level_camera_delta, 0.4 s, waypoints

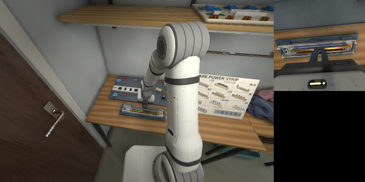R 60 660 442, 0 100 0, 99 0 -16, 12. Base. Camera 726, 0 74 67, 100 0 0

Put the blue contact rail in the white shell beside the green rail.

R499508501500501502488 B500500500
